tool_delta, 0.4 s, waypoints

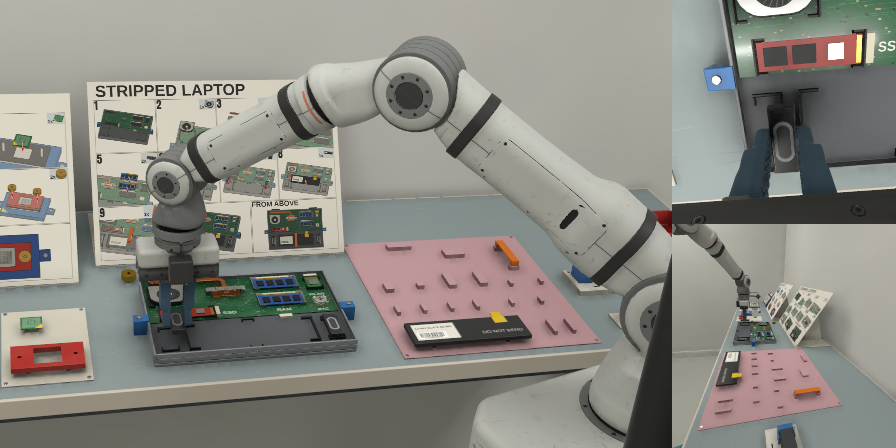R -157 871 1376, 1 100 0, 97 -1 26, 19. Base. Camera 923, 4 46 89, 100 -8 0

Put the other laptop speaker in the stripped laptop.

R498489510501500500481 B500500500
